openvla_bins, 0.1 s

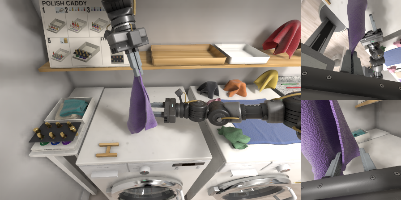R -8 42 570, -98 -2 20, 16 -65 74, 43. L -40 -91 411, 26 89 37, 76 -43 49, 3. Base. Head -3 41. Camera 558, 0 -75 -66

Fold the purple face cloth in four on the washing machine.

128 128 128 128 128 128 100 128 128 128 128 128 128 0 128 128 128 128 128
